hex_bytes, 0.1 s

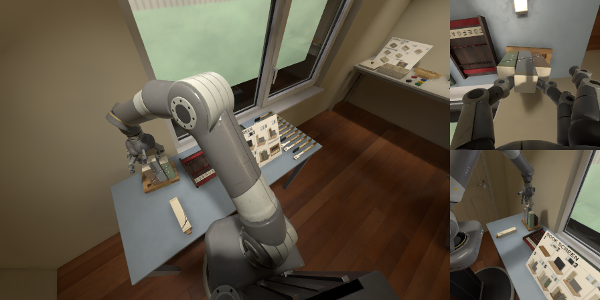R -373 618 443, -6 100 6, -90 -2 -44, 35, tips 0 -31 175, 30 95 176, 0 28 177, -30 94 176. Base. Camera 873, 0 78 63, 100 0 0

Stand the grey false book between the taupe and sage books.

7E87F8826800800800DE0800800800800800800800800800800800800800800800
